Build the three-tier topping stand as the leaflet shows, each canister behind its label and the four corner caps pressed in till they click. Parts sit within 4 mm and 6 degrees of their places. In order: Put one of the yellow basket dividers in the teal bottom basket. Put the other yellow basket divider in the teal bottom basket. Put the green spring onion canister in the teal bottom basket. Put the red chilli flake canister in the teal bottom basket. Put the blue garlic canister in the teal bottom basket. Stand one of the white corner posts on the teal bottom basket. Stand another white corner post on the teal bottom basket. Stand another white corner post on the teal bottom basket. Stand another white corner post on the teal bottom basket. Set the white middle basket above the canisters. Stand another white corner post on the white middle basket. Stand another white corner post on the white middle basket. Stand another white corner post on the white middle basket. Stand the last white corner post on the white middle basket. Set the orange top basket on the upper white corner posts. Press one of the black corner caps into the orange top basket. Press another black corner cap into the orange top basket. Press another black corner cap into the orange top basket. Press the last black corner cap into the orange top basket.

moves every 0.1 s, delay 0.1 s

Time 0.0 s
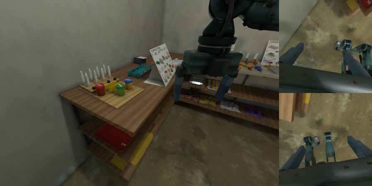C530 R541544315501600500600499501110e605502279 L382548299499600501600501500110e455484281

hold
R500498500 L500499500
R500494500e500495500 L500495500e500495500
R500489500e500488500 L500489500e500488500
R500485500e500483500 L500484500e500483500
R500480500e500481500 L500480500e500481500
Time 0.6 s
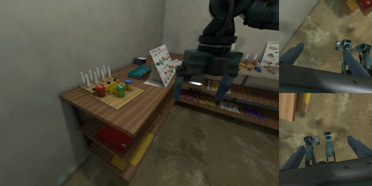C530 R541544315501600500600499501110e605502279 L382548299499600501600501500110e455484281

R500475500e499479500 L500475500e500479499
R500474500e499478500 L500474500e500479499
R500478500e499479500 L500477500e500479500
R500480500e500479500 L500480500e500479500
R500480500e500479500 L500480500e500479500
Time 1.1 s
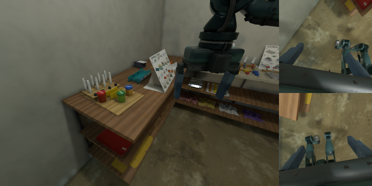C530 R541542315501600500600499501110e605502279 L382547299499600501600501500110e455484281

R500479500e500479500 L500479500e500480500
R500480500e500480500 L500480500e500480500
R500481500e500480500 L500481500e500480500
R500481500e500480500 L500481500e500480500
R500480500e500480500 L500480500e500480500
